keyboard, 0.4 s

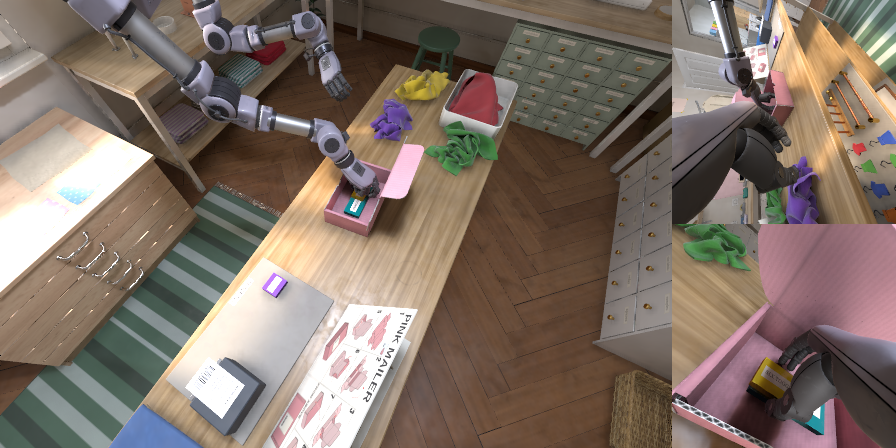R 73 836 613, 0 100 0, 91 0 -42, 52, tips 15 13 125, 24 81 126, 5 80 125, -11 40 66, -27 38 60. L 9 733 974, 61 78 -10, 14 2 99, 30, tips 15 -24 124, 23 -70 125, 5 -69 125, -13 -70 122, -33 -70 110. Base. Camera 1669, -2 87 50, 100 2 0

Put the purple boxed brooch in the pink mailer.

R> r34 x1
